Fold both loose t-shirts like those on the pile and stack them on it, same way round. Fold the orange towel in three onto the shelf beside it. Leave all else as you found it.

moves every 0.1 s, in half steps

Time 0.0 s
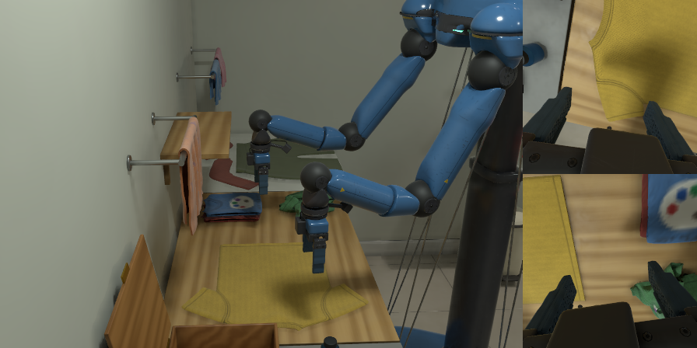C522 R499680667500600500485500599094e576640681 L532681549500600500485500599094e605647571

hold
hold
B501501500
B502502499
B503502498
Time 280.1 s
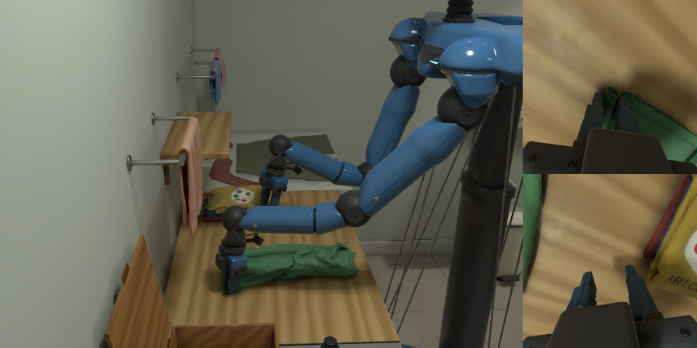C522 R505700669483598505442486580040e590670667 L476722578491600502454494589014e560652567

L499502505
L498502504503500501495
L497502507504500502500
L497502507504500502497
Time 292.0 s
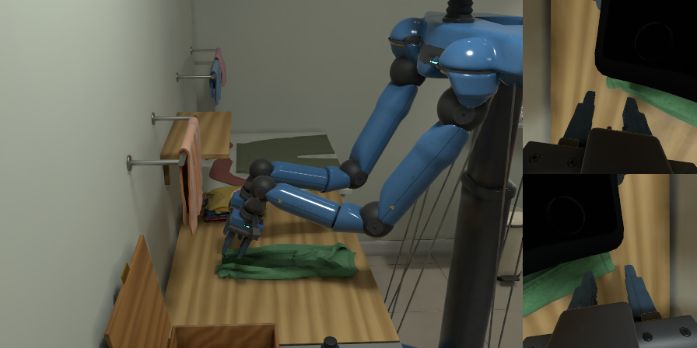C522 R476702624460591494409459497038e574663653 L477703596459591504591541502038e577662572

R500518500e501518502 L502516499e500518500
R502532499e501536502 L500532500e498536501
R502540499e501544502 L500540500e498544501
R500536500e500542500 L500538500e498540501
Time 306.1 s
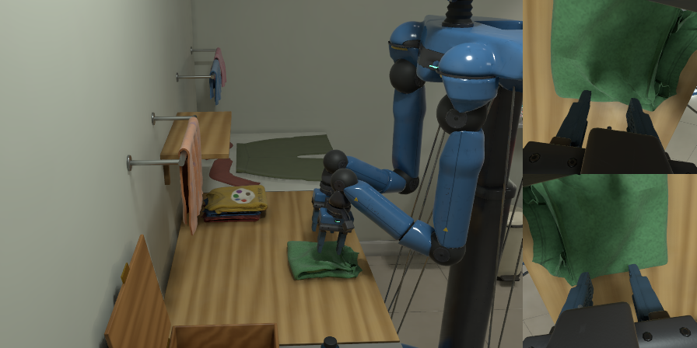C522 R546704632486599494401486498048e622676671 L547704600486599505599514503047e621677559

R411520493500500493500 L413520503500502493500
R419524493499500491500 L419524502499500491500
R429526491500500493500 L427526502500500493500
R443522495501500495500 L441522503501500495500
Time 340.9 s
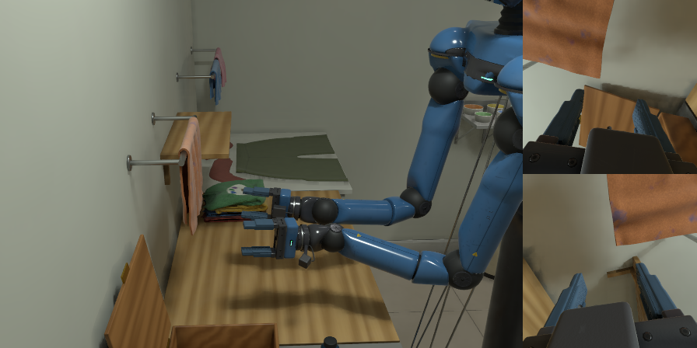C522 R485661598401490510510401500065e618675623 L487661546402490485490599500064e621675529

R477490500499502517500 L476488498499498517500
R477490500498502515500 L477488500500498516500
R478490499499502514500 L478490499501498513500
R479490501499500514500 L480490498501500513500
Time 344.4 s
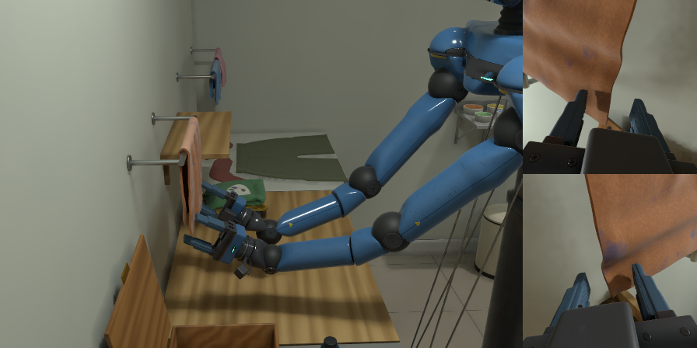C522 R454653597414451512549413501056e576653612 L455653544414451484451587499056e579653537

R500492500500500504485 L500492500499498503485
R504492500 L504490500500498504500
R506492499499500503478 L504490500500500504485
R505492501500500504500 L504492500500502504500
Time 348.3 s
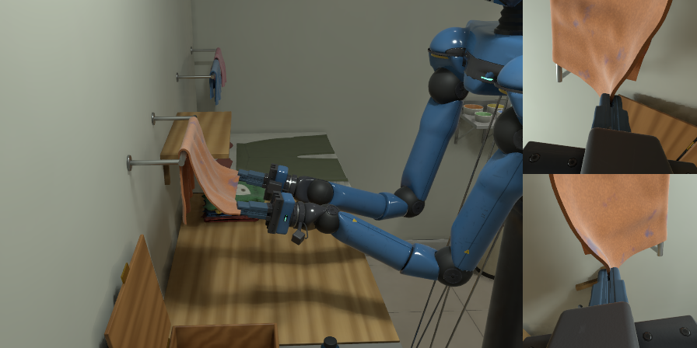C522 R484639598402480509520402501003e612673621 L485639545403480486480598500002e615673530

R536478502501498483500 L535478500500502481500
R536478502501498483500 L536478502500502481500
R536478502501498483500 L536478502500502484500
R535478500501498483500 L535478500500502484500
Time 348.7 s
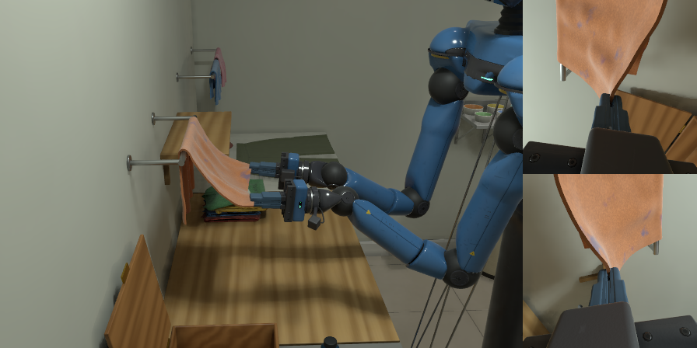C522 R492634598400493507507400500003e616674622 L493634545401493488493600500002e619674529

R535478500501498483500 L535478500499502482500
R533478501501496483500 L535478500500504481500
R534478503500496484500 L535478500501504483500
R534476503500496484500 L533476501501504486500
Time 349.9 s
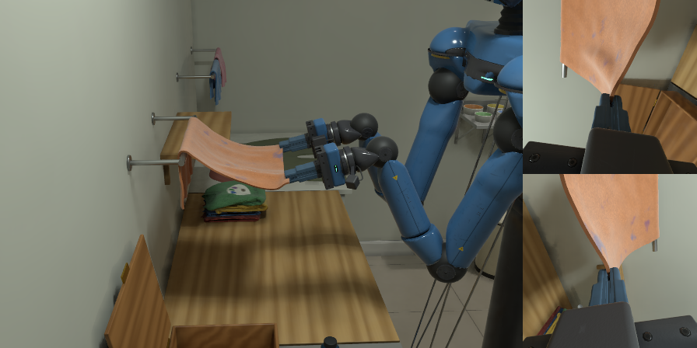C522 R513620599403526499475403499003e610672618 L514620545404526496526597501002e612672532

R521482499500498488500 L521482499501502490500
R519484500501498490500 L519484500499502491500
R517486501500498493500 L516484500500502493500
R517488501500500493500 L516488500500502493500
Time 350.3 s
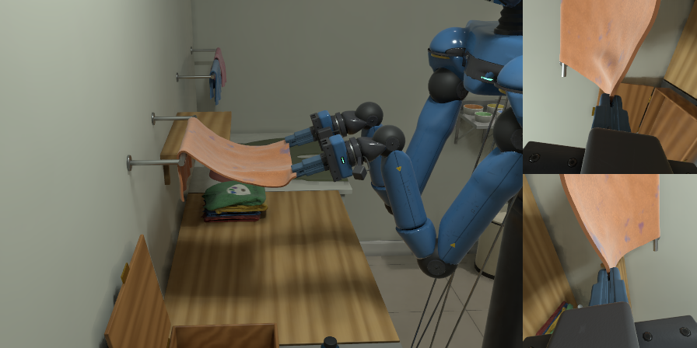C522 R517617599405532498468405499003e605670616 L518616545405532497532595501002e607670535

R514488501500500493500 L514490501500502493500
R509494499 L508494502
hold
R500500500
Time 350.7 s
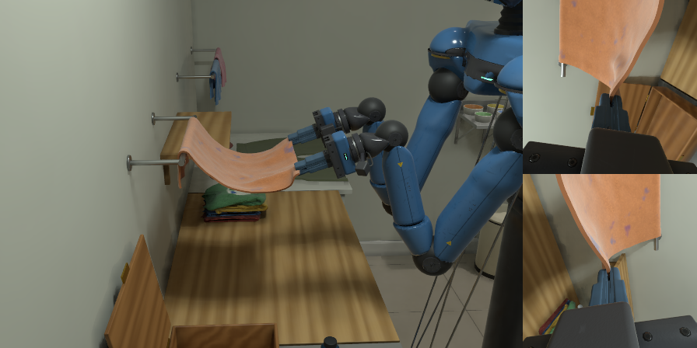C522 R519615599406534498466406499003e602669614 L520615545406534498534594501002e604669536

hold
L502500499
hold
hold
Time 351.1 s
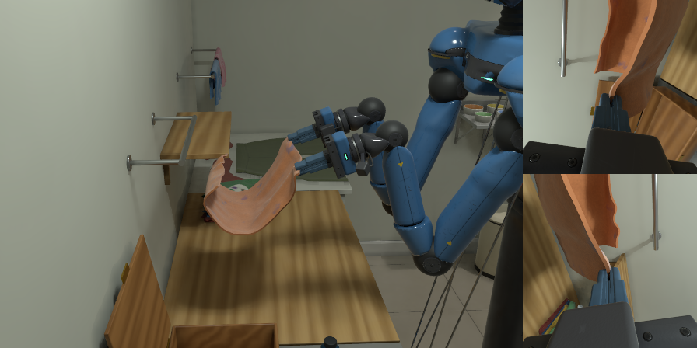C522 R519615599406534498466406499003e602669614 L520615545406534498534594501002e605669536

hold
hold
hold
hold
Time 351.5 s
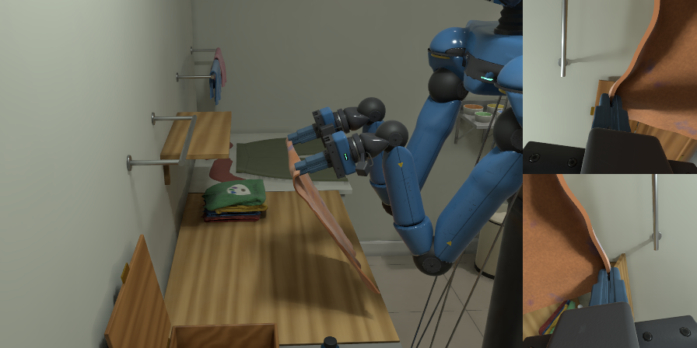C522 R519615599406534498466406499003e602669614 L520615545406534498534594501002e605669536

hold
hold
hold
hold
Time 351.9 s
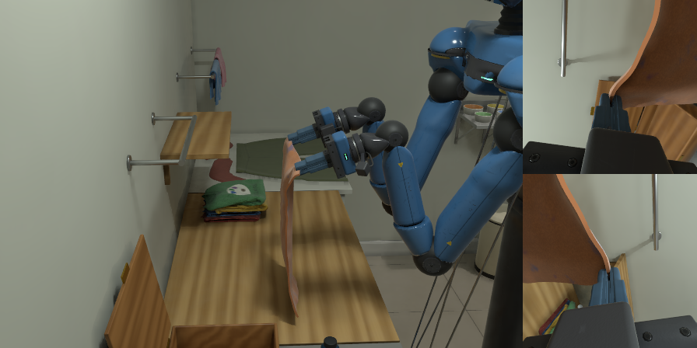C522 R519615599406534498466406499003e602669614 L520615545406534498534594501002e605669536

hold
hold
hold
hold
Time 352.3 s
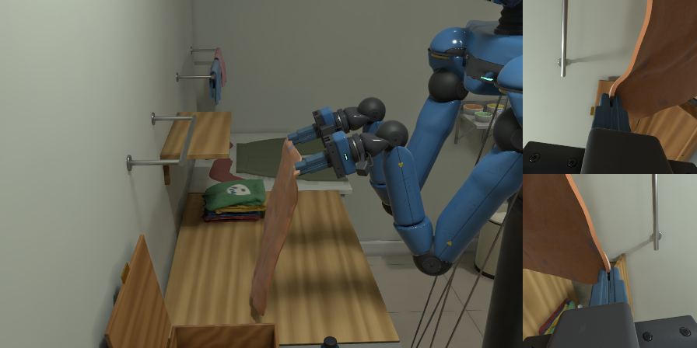C522 R519615599406534498466406499003e602669614 L520615545406534498534594501002e605669536

hold
hold
hold
hold
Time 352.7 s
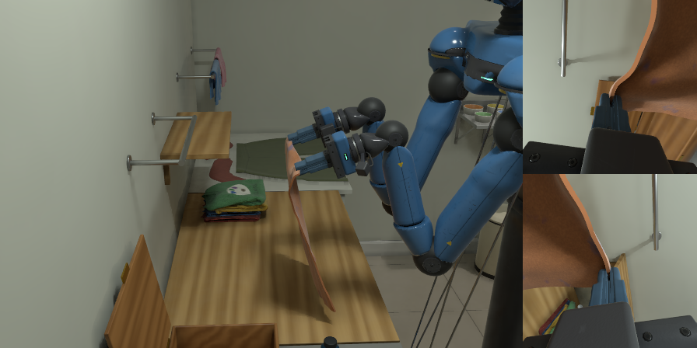C522 R519615599406534498466406499003e602669614 L520615545406534498534594501002e605669536

hold
hold
hold
hold
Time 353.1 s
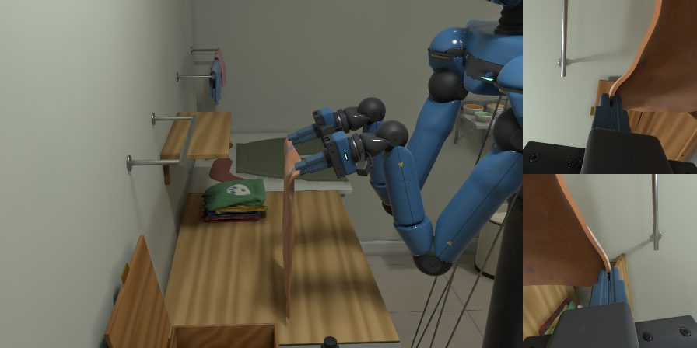C522 R519615599406534498466406499003e602669614 L520615545406534498534594501002e605669536

hold
hold
hold
hold
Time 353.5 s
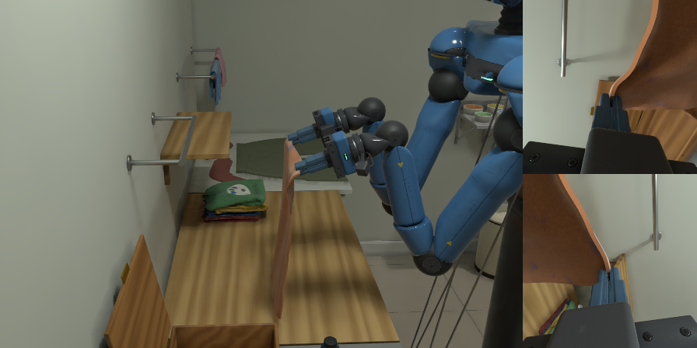C522 R519615599406534498466406499003e602669614 L520615545406534498534594501002e605669536

hold
hold
hold
hold
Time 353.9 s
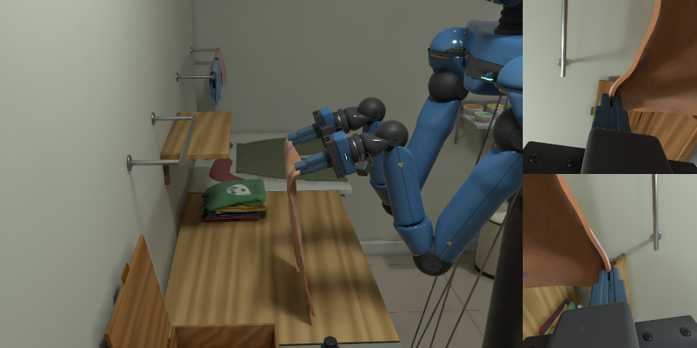C522 R519615599406534498466406499003e602669614 L520615545406534498534594501002e605669536

hold
hold
hold
hold
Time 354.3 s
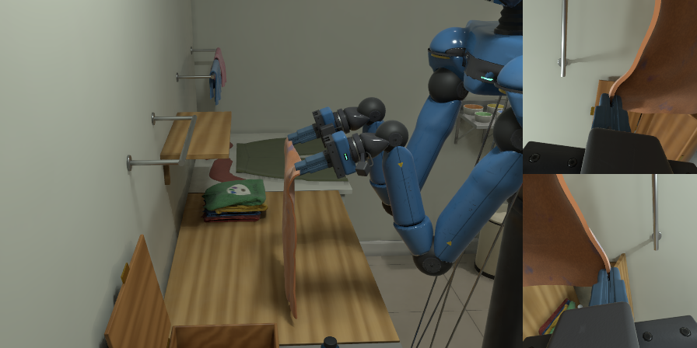C522 R519615599406534498466406499003e602669614 L520615545406534498534594501002e605669536

hold
hold
hold
hold
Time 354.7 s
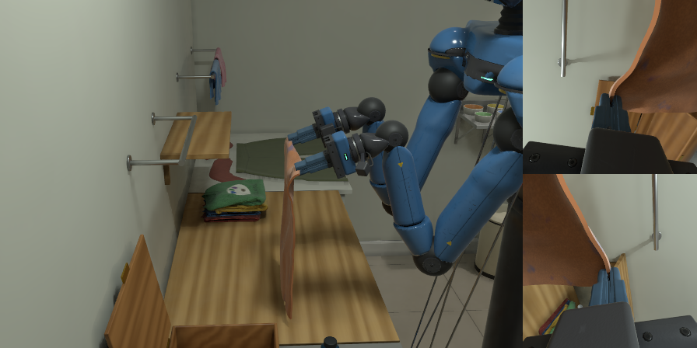C522 R519615599406534498466406499003e602669614 L520615545406534498534594501002e605669536

hold
hold
hold
hold
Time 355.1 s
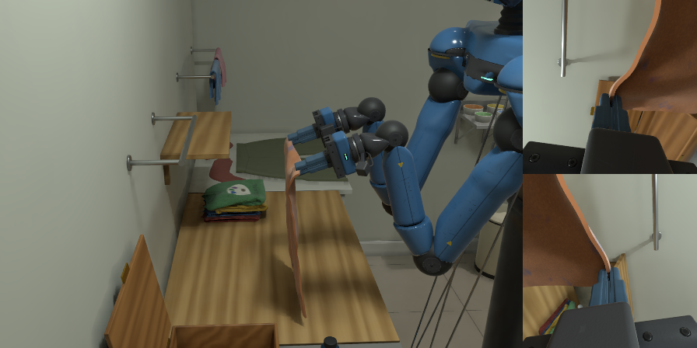C522 R519615599406534498466406499003e602669614 L520615545406534498534594501002e605669536

hold
hold
hold
hold
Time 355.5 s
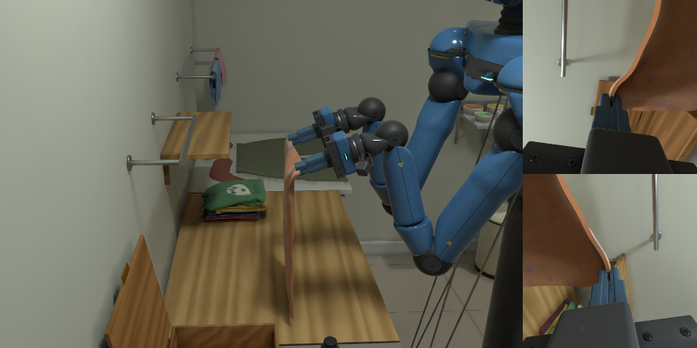C522 R519615599406534498466406499003e602669614 L520615545406534498534594501002e605669536

hold
hold
hold
hold
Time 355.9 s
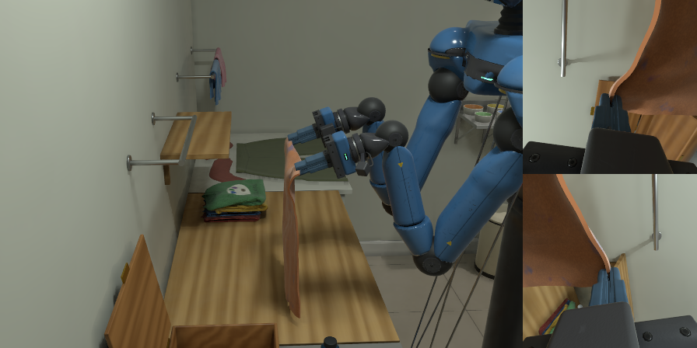C522 R519615599406534498466406499003e602669614 L520615545406534498534594501002e605669536

hold
hold
hold
hold
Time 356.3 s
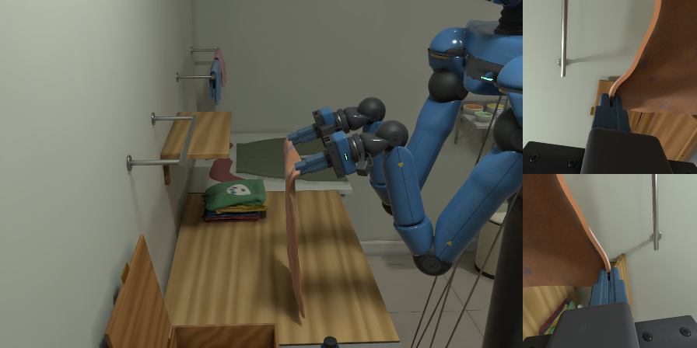C522 R519615599406534498466406499003e602669614 L520615545406534498534594501002e605669536

hold
hold
hold
hold
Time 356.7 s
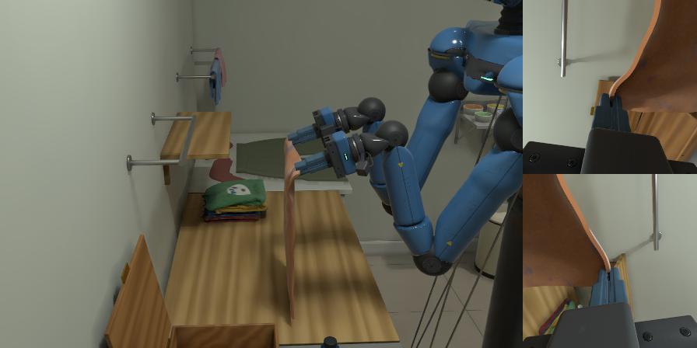C522 R519615599406534498466406499003e602669614 L520615545406534498534594501002e605669536

hold
hold
hold
hold
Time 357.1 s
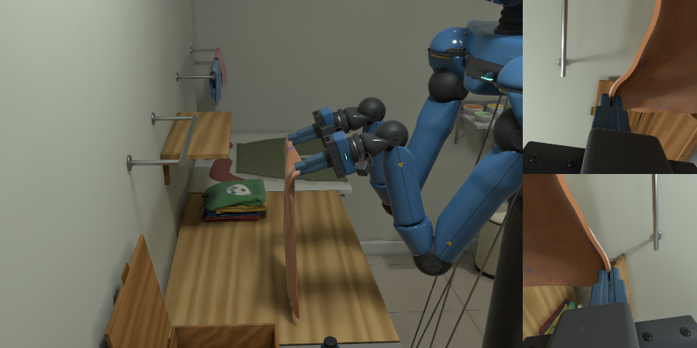C522 R519615599406534498466406499003e602669614 L520615545406534498534594501002e605669536

hold
hold
hold
hold
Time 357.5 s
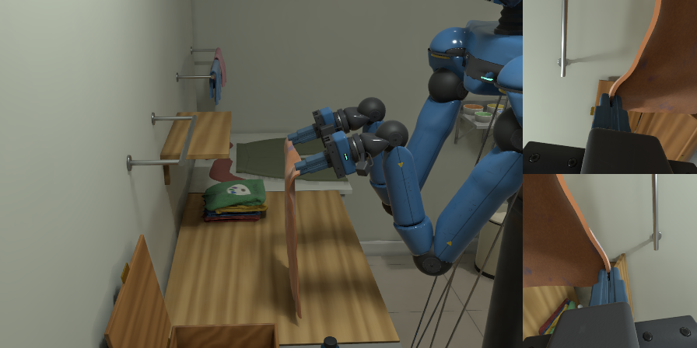C522 R519615599406534498466406499003e602669614 L520615545406534498534594501002e605669536

hold
hold
hold
hold
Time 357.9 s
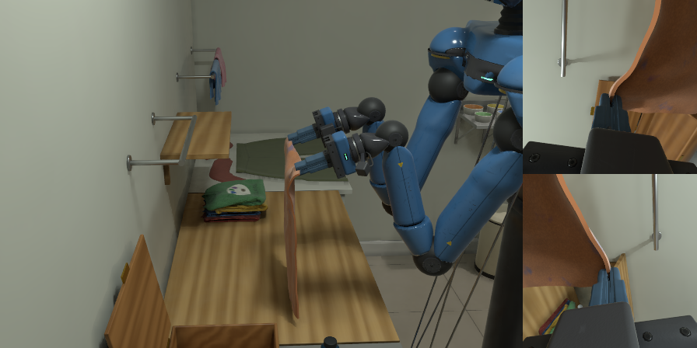C522 R519615599406534498466406499003e602669614 L520615545406534498534594501002e605669536

hold
hold
hold
hold
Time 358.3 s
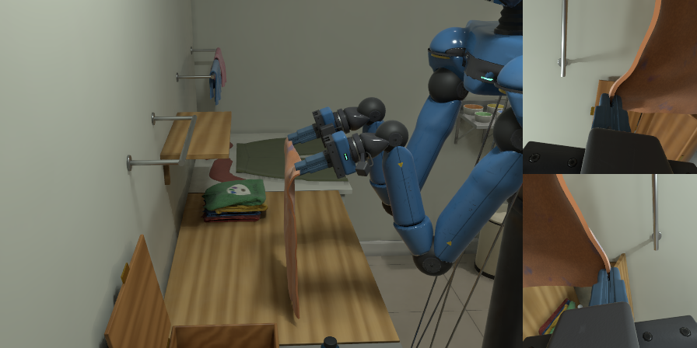C522 R519615599406534498466406499003e602669614 L520615545406534498534594501002e605669536

hold
hold
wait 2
R496500500499500498500 L496498500
R491498501 L490498499501500497500
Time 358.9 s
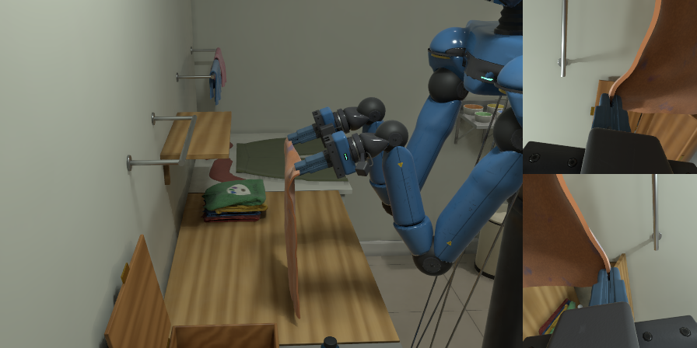C522 R518615599406534498466406499003e602669614 L520615545406534498534594501002e604669536

R486498499 L485500498
R478498499 L478500499
R471498501501500497500 L469498500
R465498500 L465498500501500497500
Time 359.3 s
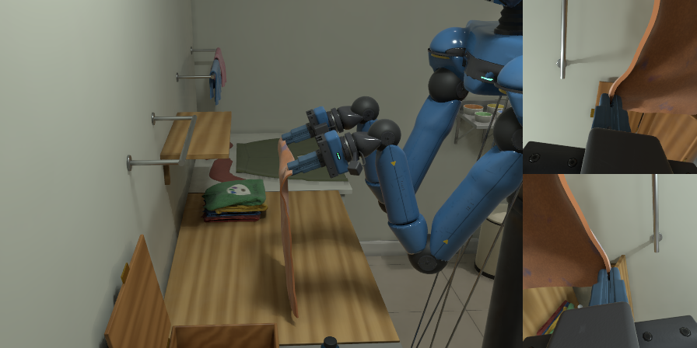C522 R514615599406535498465406499003e598667614 L515615545406535498535594501002e601667536

R460498499501500497500 L460498499500500496500
R456498501500500496500 L457498498
R453498500 L455498499501500497500
R452498498 L452496498501500497500
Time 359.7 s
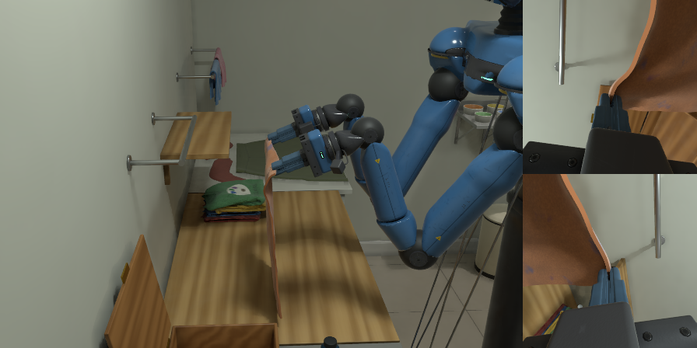C522 R504615599407538498462407499003e592664613 L505615545407537498537593501002e594664536

R453496500501500497500 L454496497501500497500
R456496501500500496500 L457498498501500497500
R461498500 L460498499501500497500
R464498498499500498500 L464498498500500496500
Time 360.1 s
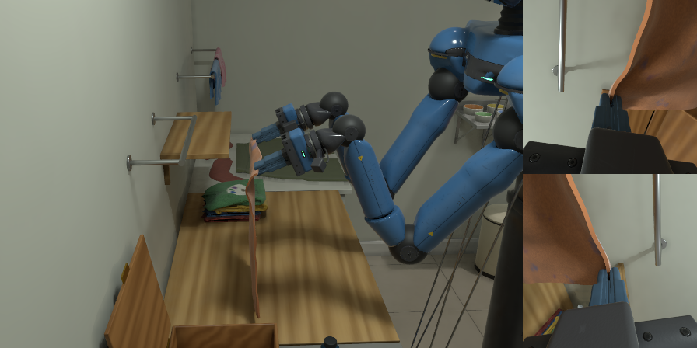C522 R494614599408540498461408499003e586660613 L495615544408539498539592501002e588660536

R471498499 L469496500
R477496500501500497500 L477496500
R484498500 L484498500
R490498499 L491500501
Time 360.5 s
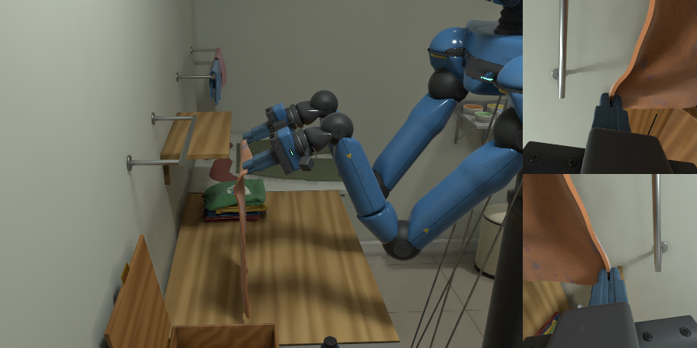C522 R488614598409541498459409499003e582658613 L489614544409541498541591501002e585658536

L497498499
hold
hold
hold
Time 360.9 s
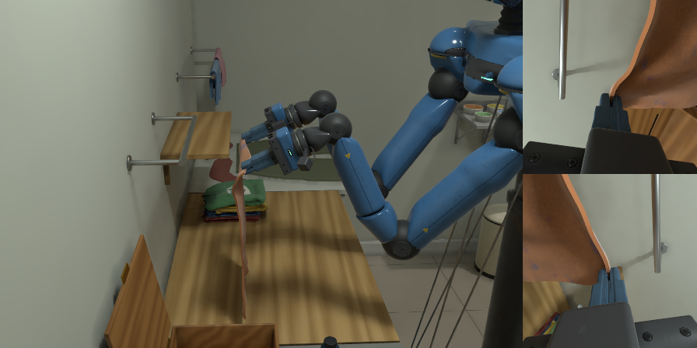C522 R487614598409541498459409499003e582657613 L489614544409540498540591501002e584658536

hold
hold
hold
R507508500499500498500 L507508500501500497500
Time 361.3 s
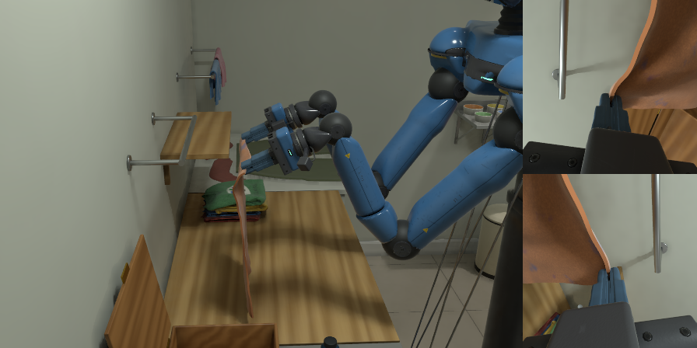C522 R487614598409541498459409499003e582657613 L489614544409540498540591501002e584658536

R514514501500500496500 L514514501500500496500
R519518500501500495500 L519518500499500494500
R522520501500500493500 L522522501500500493500
R522524501500500493500 L522524501500500493500
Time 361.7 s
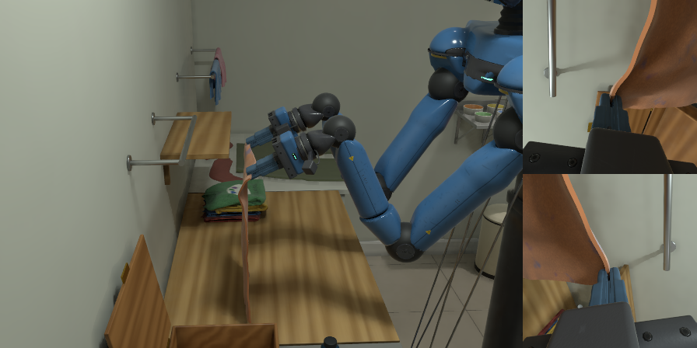C522 R491618598410544498456410499003e585659613 L492618544410544498544590501002e587660535

R523526500500500493500 L523526500500500493500
R526528501499500491500 L526530501501500490500
R529532501499500491500 L529532501501500490500
R532534502501500490500 L532532502499500491500
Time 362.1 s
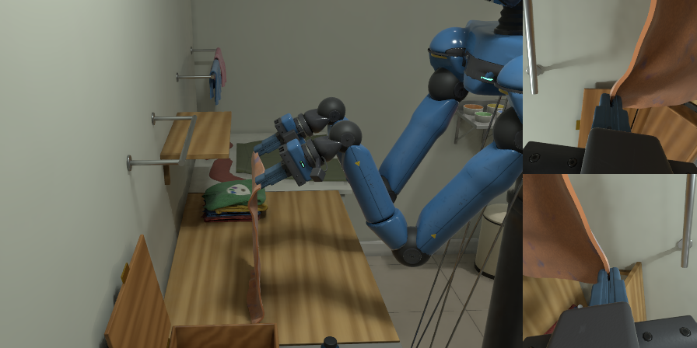C522 R497625599413549498451413499003e589662614 L498625544413549498549587502002e591663535

R533536501501500490500 L533534501499500491500
R535536500501500490500 L536536502501500490500
R538538501501500490500 L538538501500500488500
R539540500500500488500 L539540500500500488500
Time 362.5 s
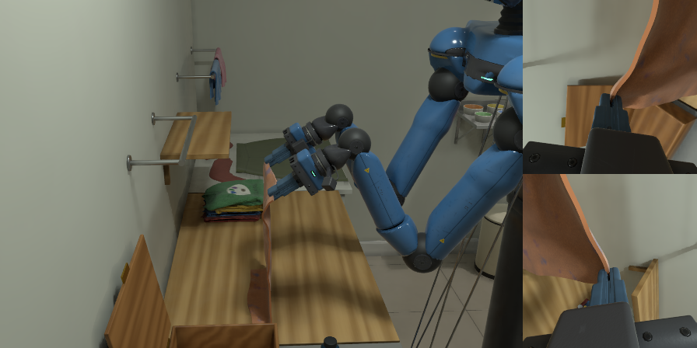C522 R503632599416555498446416498003e596666616 L505632545416555498555584502002e598666534

R540540501500500488500 L540542501500500488500
R540540501500500488500 L540542501500500488500
R542542500500500488500 L540542501500500488500
R542544500500500488500 L542542500500500488500
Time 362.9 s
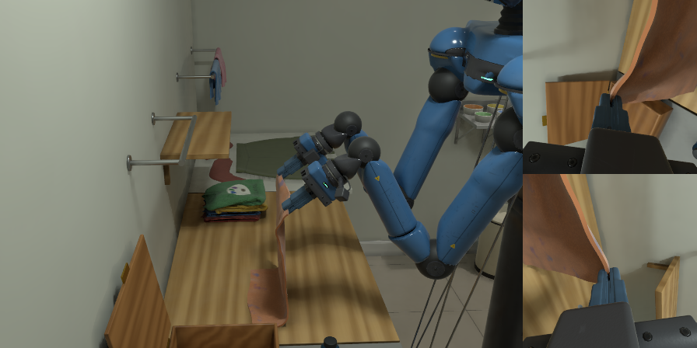C522 R513642599422562498438422498003e603670618 L515642545422562498562578501002e606670532

R543546502500500488500 L545544501500500488500
R545544501500500488500 L545544501502500487500
R545544501500500488500 L545546501502500487500
R543546502501500486500 L543546502500500488500
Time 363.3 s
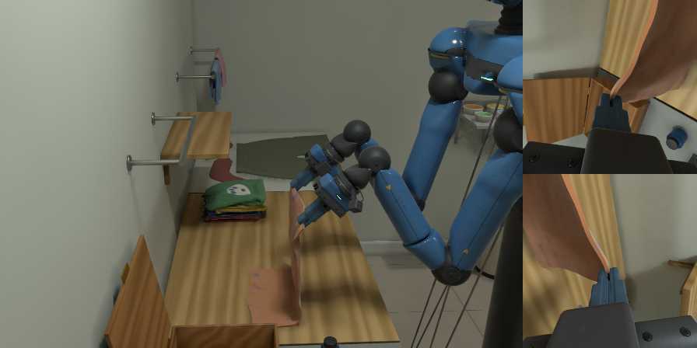C522 R523652599427568498432427498003e613673621 L524652545427569498569573502002e616673530

R543546502501500486500 L543544502499500487500
R542544500499500487500 L542544500501500486500
R542544500499500487500 L542544500501500486500
R542542500501500486500 L542542500501500486500
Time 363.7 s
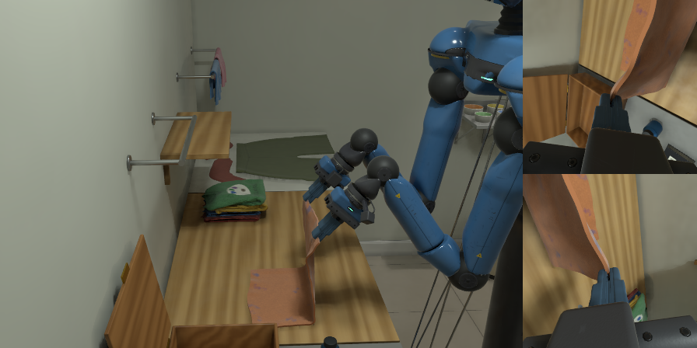C522 R533662600434575498425434498003e622675624 L534662545434575498575566502002e625675528

R540542501502500487500 L540542501500500488500
R539540502500500488500 L539540502500500488500
R539538502500500488500 L538538501500500488500
R538538501500500488500 L538538501500500488500
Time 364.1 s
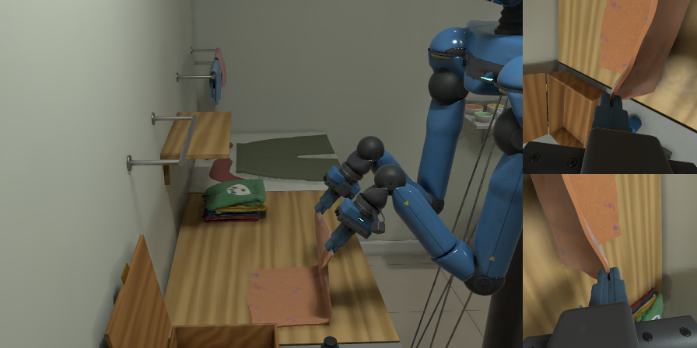C522 R541671600441581499419441498003e630676628 L543671546441581498581559502002e633676525

R535536500500500488500 L535536500500500488500
R531534500500500488500 L533534501500500488500
R529532501501500490500 L531532500501500490500
R529528501501500490500 L526528501501500490500
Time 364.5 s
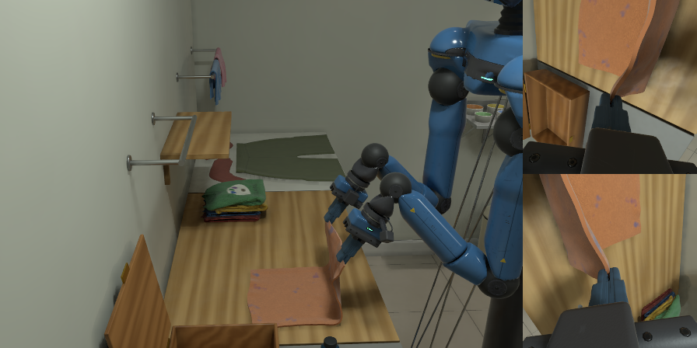C522 R549679600448585499415448498003e636677631 L550679546448585498585552502002e640677522

R528526500499500491500 L526526501501500490500
R523524500499498491500 L524524502500500493500
R522522501500498493500 L522522501500500493500
R519520500501500495500 L519518500500500493500
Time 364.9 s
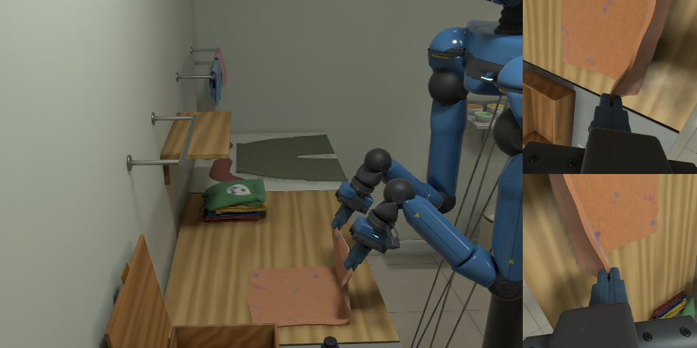C522 R554684600453588499412453497003e640676633 L555684546453588499588547503002e644676520

R516516500500500496500 L516516500
L509510499501500497500
R503502501
hold
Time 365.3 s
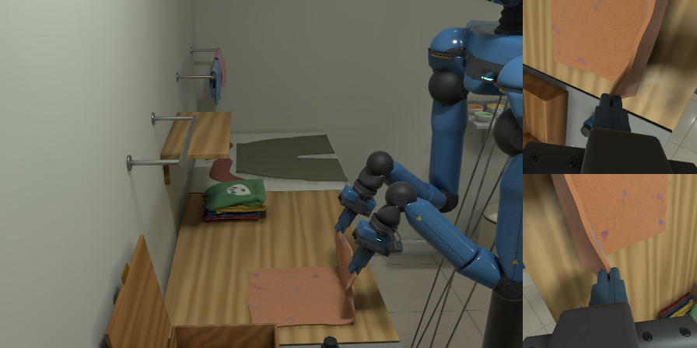C522 R556687600454589499411454497003e642676635 L557687546455589499589545503002e646676519

hold
hold
hold
hold
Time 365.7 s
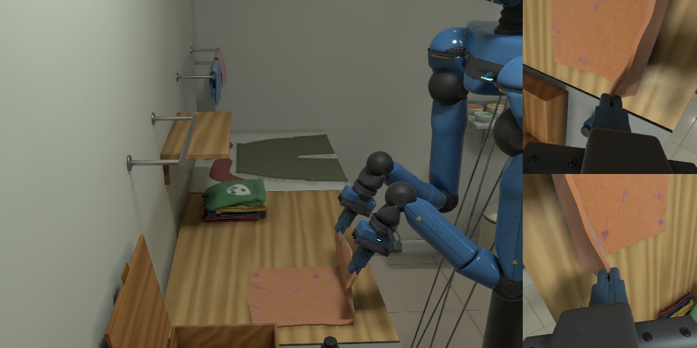C522 R556687600454589499411454497003e642676635 L557687546455589499589545503002e646676519

hold
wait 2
R501506502500500496500 L501506502500500496500
R501512502501500490500 L501512502499500491500
R498518501500500488500 L500518500500500488500
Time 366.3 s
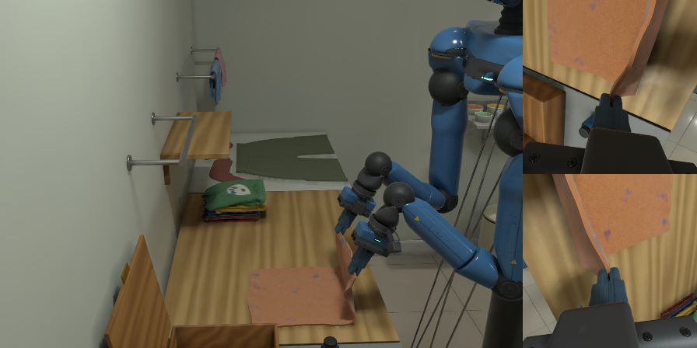C522 R556688601457590499410457497003e641676634 L557688546457590499590543503002e645676520

R498522501500500488500 L498522501500500488500
R496526500501502486500 L497526502501500486500
R494528501501502483500 L494528501501500483500
R491530501501500483500 L489530502500500481500
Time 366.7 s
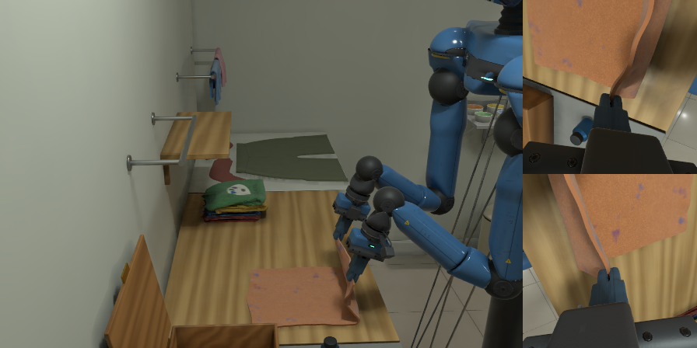C522 R555693601466594499406466498003e638677632 L557693546466594499594534503002e641677522

R487534501500500481500 L487534501500500481500
R477538500499500479500 L477538500500500481500
R468538501501500478500 L468538498499500479500
R462538499501500478500 L462538499501500478500
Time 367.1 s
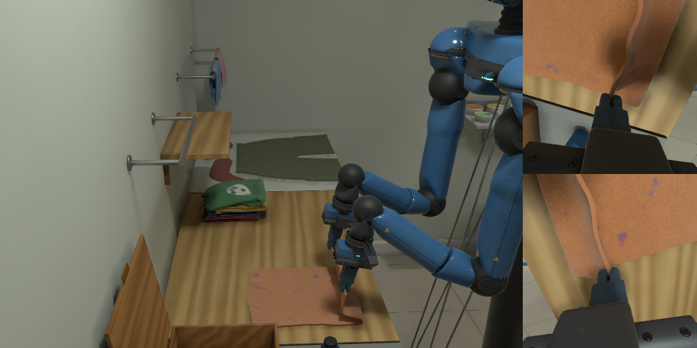C522 R550702601482598500402482497003e629676628 L552702546482598499598518503002e632676525

R460538499501500478500 L458538500501500478500
R462534499499500479500 L462536499501500478500
R467532499499500479500 L469532500501500478500
R471528499500500481500 L471528499500500481500
